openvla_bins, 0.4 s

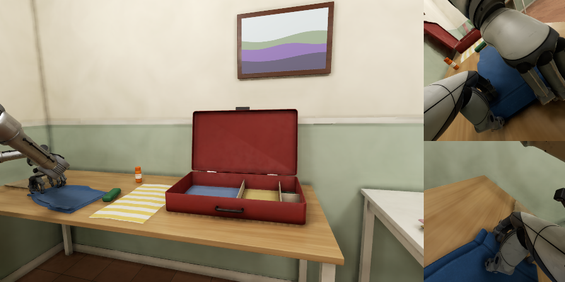R -1092 318 1423, 2 99 14, -96 -2 29, 48, tips 13 19 134, 25 83 135, 6 82 135, -12 83 131. L -1057 300 1536, 2 99 14, -96 -2 29, 47, tips 13 -19 134, 25 -82 136, 6 -82 135, -11 -83 132. Base. Camera 509, -2 -99 -14

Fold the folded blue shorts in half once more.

128 131 128 128 128 128 117 128 128 128 128 128 128 128 129 128 128 128 128 128 129 128 128 128 128 117 128 128 128 128 128 128 128 127 129 128 128 127 128 128 128
